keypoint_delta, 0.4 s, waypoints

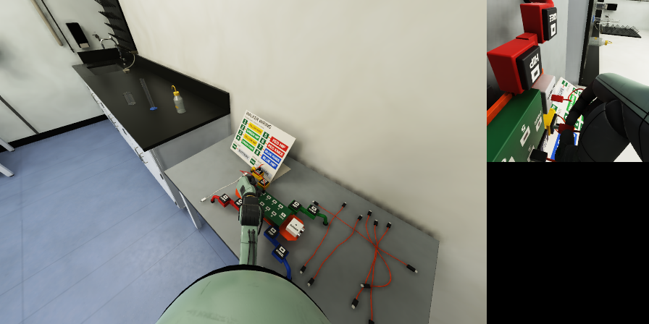R 61 645 499, 58 52 63, -70 -8 71, 1, tips 23 41 129, 24 69 131, 8 54 77, -13 52 68. Base. Head 0 44. Camera 772, 0 69 72, 100 0 0

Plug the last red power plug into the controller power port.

R500514500497500503503500497t500504499i501496498m500500500r500500500 B500500500 E503502
